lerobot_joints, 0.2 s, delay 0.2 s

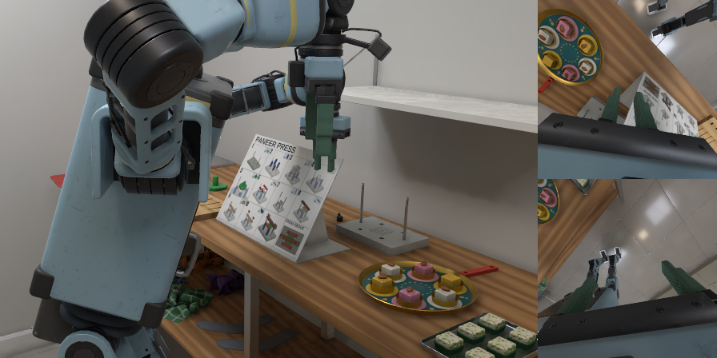R joints 16 121 40 121 -44 100 -133, 290 -320 441, 0 0 -100, 0 -100 0, 110. L joints 114 48 -79 123 101 -101 -44, 386 195 278, 2 0 -100, -86 51 -1, 24. Torso joints 469. Base. Camera 162 -1164 603, 6 96 -25, 100 -6 2
{"right_j1.pos": 15.9, "right_j2.pos": 121.3, "right_j3.pos": 39.5, "right_j4.pos": 121.2, "right_j5.pos": -44.1, "right_j6.pos": 99.6, "right_j7.pos": -132.6, "right_grip.pos": 100, "left_j1.pos": 114.5, "left_j2.pos": 47.8, "left_j3.pos": -78.6, "left_j4.pos": 122.6, "left_j5.pos": 101.2, "left_j6.pos": -101.1, "left_j7.pos": -44.5, "left_grip.pos": 21, "t1.pos": 468.9, "forward.pos": 0.0, "left.pos": 0.0, "turn_left.pos": 0.0}

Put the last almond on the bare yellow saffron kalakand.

{"right_j1.pos": 15.8, "right_j2.pos": 121.3, "right_j3.pos": 39.5, "right_j4.pos": 121.1, "right_j5.pos": -44.2, "right_j6.pos": 99.6, "right_j7.pos": -132.7, "right_grip.pos": 100, "left_j1.pos": 119.0, "left_j2.pos": 59.3, "left_j3.pos": -72.2, "left_j4.pos": 130.1, "left_j5.pos": 111.8, "left_j6.pos": -106.7, "left_j7.pos": -46.5, "left_grip.pos": 21, "t1.pos": 468.9, "forward.pos": -0.1, "left.pos": 0.1, "turn_left.pos": 0.0}
